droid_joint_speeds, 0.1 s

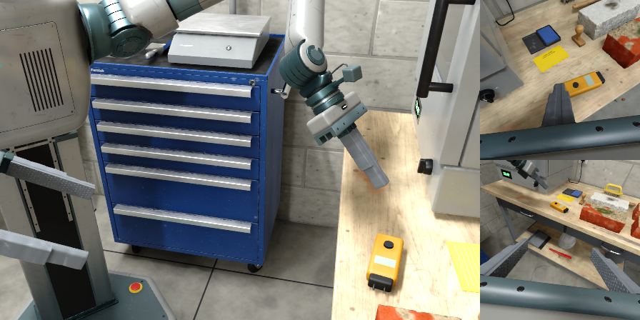R joints 54 32 -36 125 -104 74 5, 565 -6 216, 28 80 -53, 93 -35 -5, 128. L joints -34 119 14 120 -134 48 96, 633 515 130, 66 24 -72, 36 -93 2, 0. Torso joints 714. Camera 1091 -73 615, -72 44 -53, 53 85 -1

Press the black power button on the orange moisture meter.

[0.00, 0.00, 0.00, 0.02, -0.01, 0.01, 0.02, 0.00, -0.56, 0.39, 0.27, -0.42, 0.15, -0.13, 0.14, 1.00, 0.000]
